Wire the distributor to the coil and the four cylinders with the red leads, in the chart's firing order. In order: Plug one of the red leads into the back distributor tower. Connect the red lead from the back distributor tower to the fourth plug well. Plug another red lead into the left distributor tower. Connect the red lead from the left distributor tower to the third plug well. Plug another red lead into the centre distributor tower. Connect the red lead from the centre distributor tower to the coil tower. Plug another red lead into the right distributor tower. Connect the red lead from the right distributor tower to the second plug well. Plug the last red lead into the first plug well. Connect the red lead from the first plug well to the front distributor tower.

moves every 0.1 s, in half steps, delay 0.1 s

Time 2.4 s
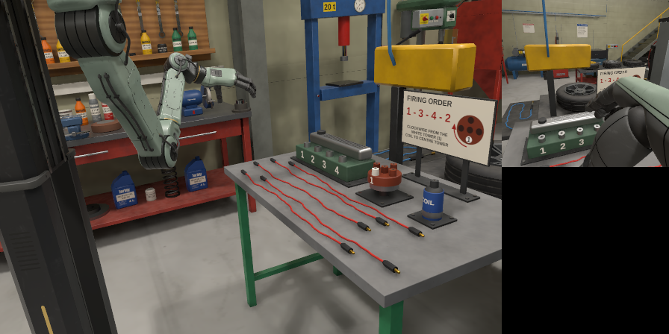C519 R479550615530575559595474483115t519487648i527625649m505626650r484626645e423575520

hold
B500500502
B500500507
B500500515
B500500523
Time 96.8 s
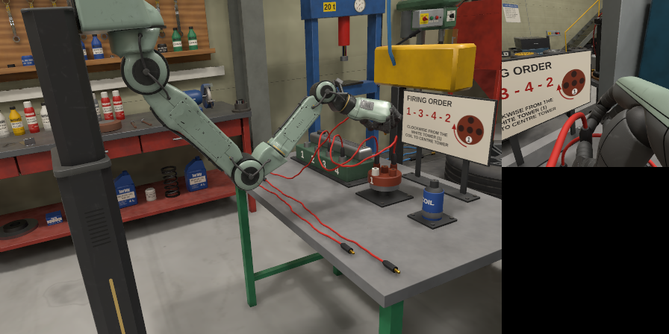C519 R605585561541579546583488446004t522539629i524570631m508554575r486552567e487595524

R510584513509506523500
R503582505t504528484i506474482
R502576503t503524488i505477486m500501500r500501500
R502560503500500500500t503520491i504481489m500501499r500501499
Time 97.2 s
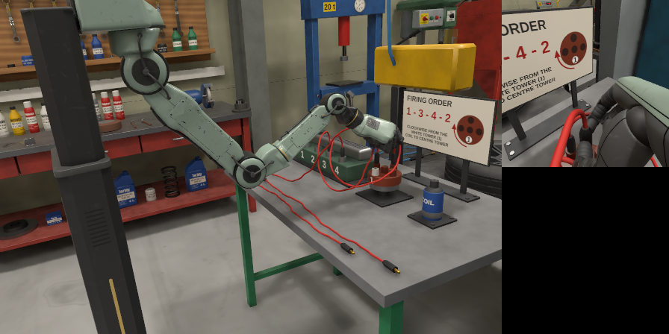C519 R606602562534581548583499444004t521539629i524570632m508554575r486552567e486596523

R502544503t504520490i504480488
R501530502t505523488i505477485r500499500
R499522503t505525486i505475483m500500501r500499501
R501514502t506527484i506473481
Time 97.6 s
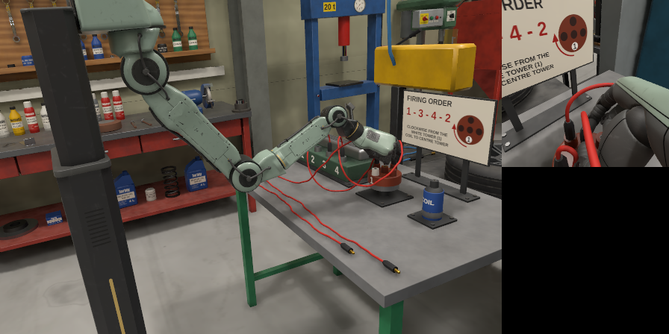C519 R606609563534581548583499444004t520539629i525570632m508555575r486552566e484598522

R501510502
R501510502
R501512502
hold
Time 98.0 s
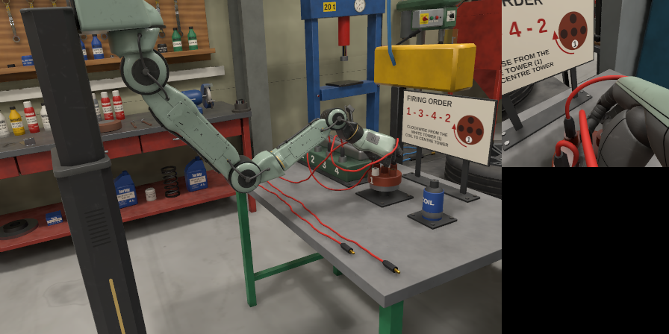C519 R606610563534581548583499444004t520539629i524570632m508555575r486552567e484598522

hold
hold
hold
R500500500
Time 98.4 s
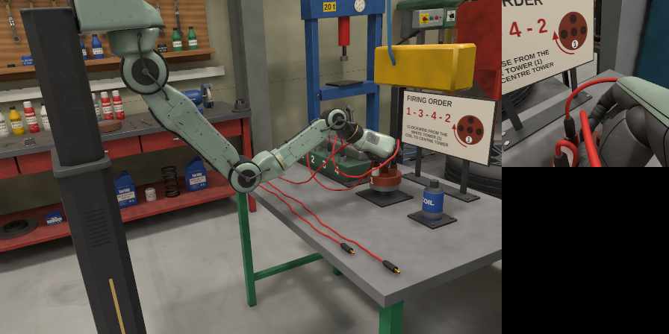C519 R606610563534581548583499444004t520539629i524570632m508555575r486552567e484598522

R501490502
hold
R504496502t505524487i505476484
R501502502t504520490i504479487m500500498r500501498
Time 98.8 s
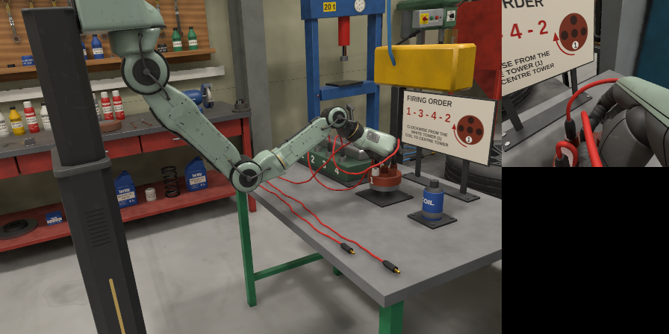C519 R606609563534581548583499444004t520539629i524570632m508555575r486552567e484597523

R501506502t504517492i503483490
R500510500t505519491i504480488m500500499r500501500
R500512500t504515493i501484490
Rt504513494i499486491m500500501r500500501
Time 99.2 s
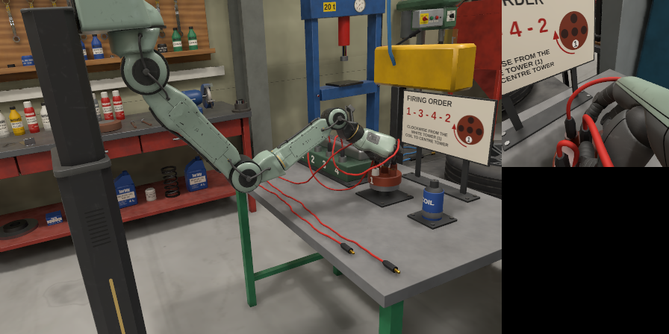C519 R606610563534581548583499444004t520539629i524570632m508555574r486553566e484597522

Rt504517492i503483490
Rt504520490i504481488
Rt504523489i504478486m500499501r500499501
Rt504525487i503476484
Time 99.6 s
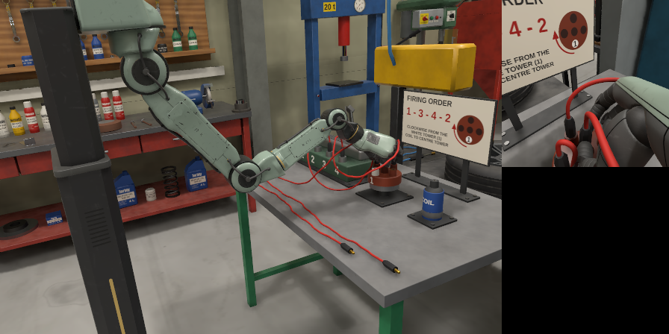C519 R606610563534581548583499444004t521539629i525569632m508554575r486552567e484598522

Rt504527485i504475482
R501504502t505528484i505473481
R501496502
R500490500
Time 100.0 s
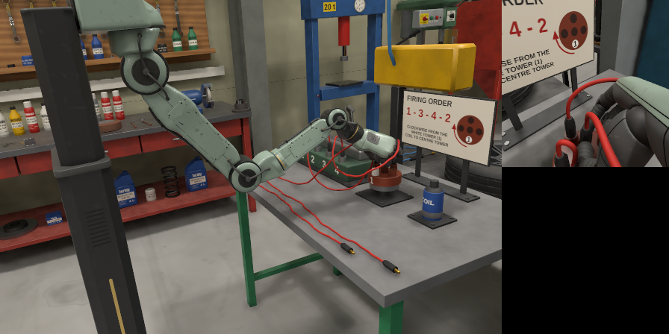C519 R606610563534581548583499444004t520539629i524570632m508554575r486552567e484597523

R501492497t505526485i505475482
R499500494t504523488i504478485m500501499r500501499
R497504495t504520490i504480487
R499506498t504519491i503481488
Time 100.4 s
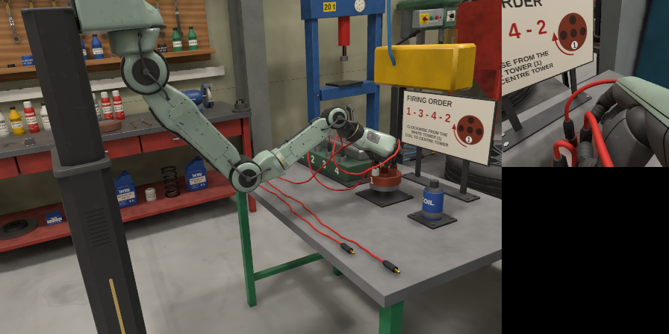C519 R606610562534581548583499444004t520539629i525570632m508555575r486552567e484598522

R500508500t503515493i502485491
R500510500
R500510500t503516493i502484491m500500501
Rt504519491i504481489
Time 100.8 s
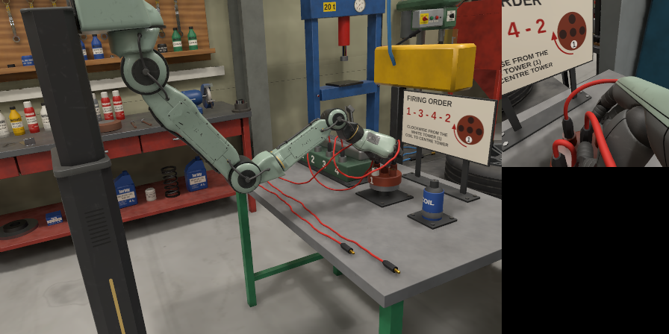C519 R606610562534581548583499444005t521539629i524570632m508555575r486553567e483598522

Rt504521490i505479487r500499501
Rt504524488i505477485
Rt505527485i506474482
Rt505528484i506473481
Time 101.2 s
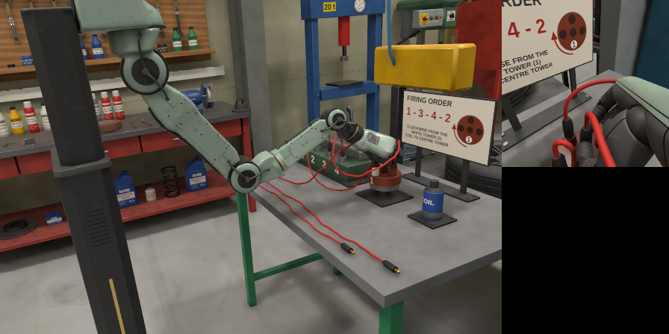C519 R606610562534581548583499444004t521539629i524570632m508555575r486552567e483598522

R500508500
R500498500
R501490502497500502500
R500490507493500504500t505526485i505474482
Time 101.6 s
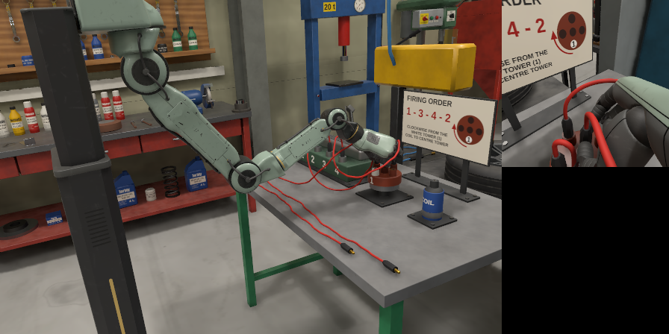C519 R606609562534581547583499444004t520539629i525570632m508555575r486552567e484597522

R496496509490500506500t504522488i504478485m500500499r500501499
R497504506t504520490i504480487
R499506503t504522488i504478485
R500508500t504518491i503482488r500500499
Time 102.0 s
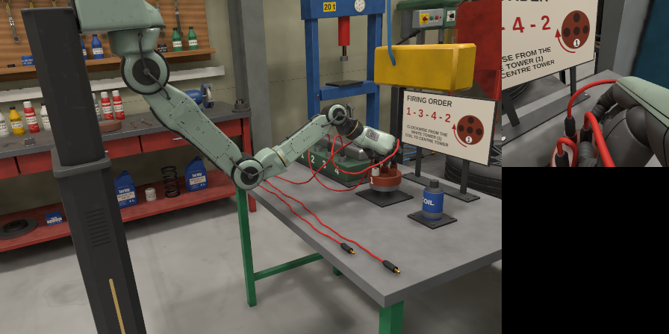C519 R605610563531584544583498444004t520539629i524570632m508555575r486552567e485596524

R500510500t504515493i503485491
hold
R498504501499500503500t503516493i502484491m500500501r500500501
Rt504519491i504481489
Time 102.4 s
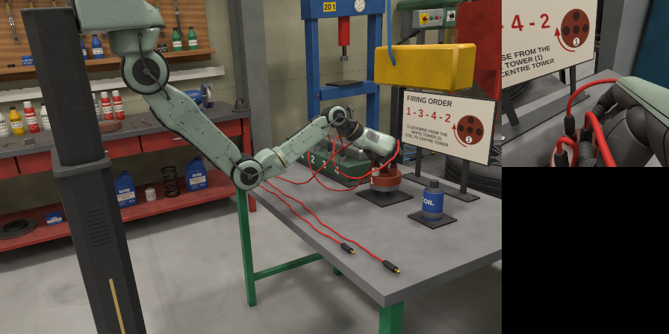C519 R605611563531584544583499444004t521539629i526570632m508555575r486552566e485596524

R498504501t504521490i503479487
Rt504519491i501480488
Rt505521489i505479486
R498506501t505523487i505476484
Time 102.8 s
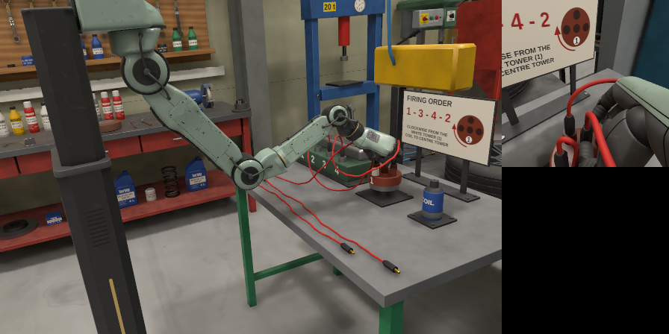C519 R605611563531584544583499444004t520539629i524570633m508555575r486552567e485596524

R500512500500500504500t505526486i506474482
R500518500501498506500t505528484i506472480
R501528502500484504500
R502534503499470503500
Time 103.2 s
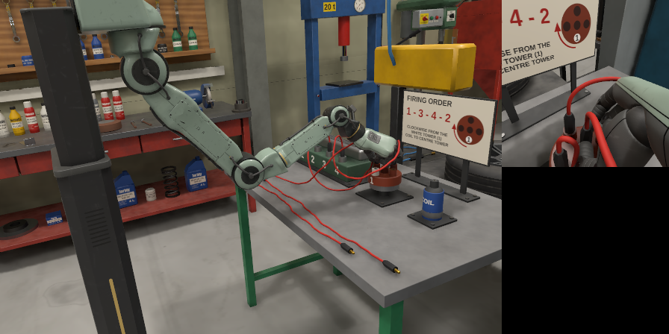C519 R606612563527585546585501448004t520539629i525570633m508555575r486552567e486596523

R501532502499464503500
R501532502499470503500
R499524503499496503500
R498524504499522503500
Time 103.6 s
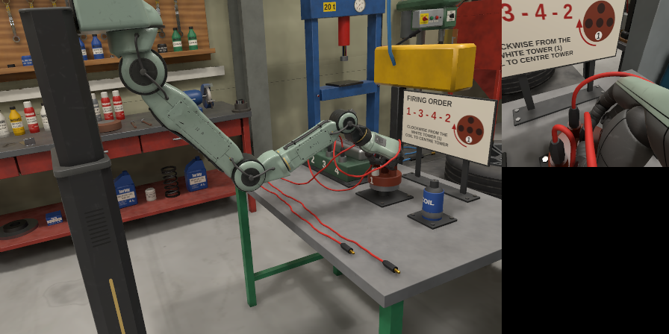C519 R606614563519585549593500463004t521539629i525570632m508555575r486552567e487596520

R498526504499534503500
R498526504499530503500
R501526502500504504500
R502522499500482504500
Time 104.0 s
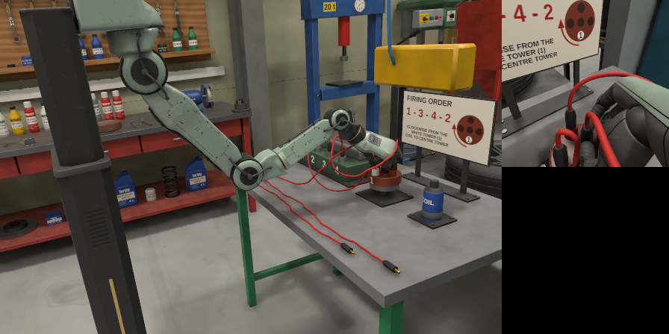C519 R606614563526584547587501451004t520539628i525570632m508555575r486552567e486596522

R500510500499482503500
R499498498
R499492498
hold
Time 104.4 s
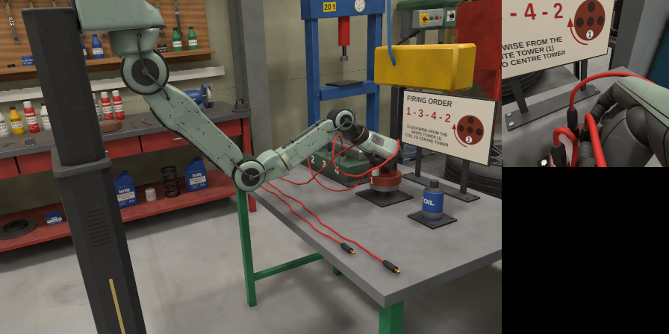C519 R605614563522585548590502456004t520540629i525570633m508555575r486552567e487596521

R497496499
R498502501
R500504500
Rt506526485i505473481
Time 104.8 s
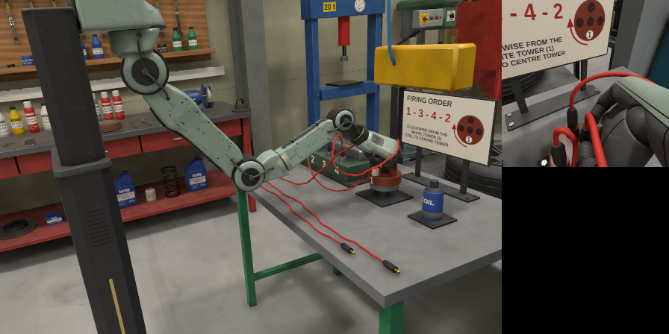C519 R605614563523585548590501456004t520540629i525570633m508555575r486552567e486596521

Rt505522488i504477485
Rt506525486i505475483
Rt506528484i506472480
Rt506527484i506473480m500499500r500499501
Rt505518491i504483488m500498504r500498504
Rt503502498i500500495m500499507r500499506
Rt503493500i499510498m500500510r500497509
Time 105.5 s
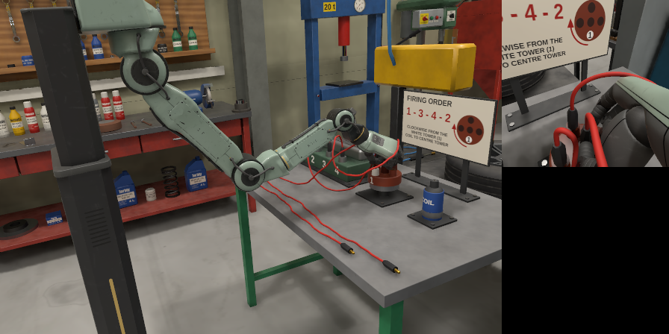C519 R606613563523585548590501456003t519540629i524570633m508553578r486551569e487596521

Rt503491500i499511498m500500507r500497508
Rt502491501i499511500m500500507r500499506
Rt501494500i500504500m500499504r500500503
Ri500500501
